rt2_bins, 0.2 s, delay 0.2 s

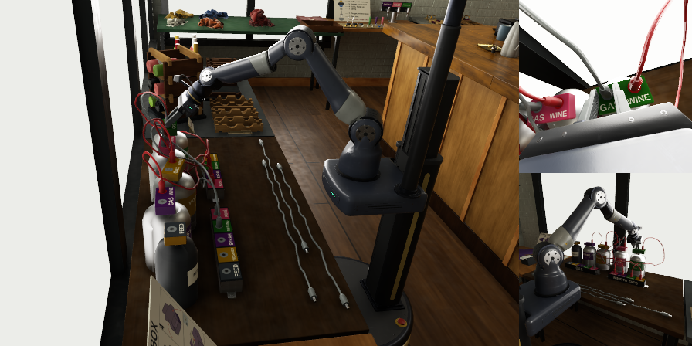R 729 -216 249, 70 0 -71, 0 -100 0, 28. Base. Camera 698 1295 891, -18 -85 -49, -98 17 6

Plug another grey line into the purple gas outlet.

0 94 133 141 135 135 121 190 128 128 128
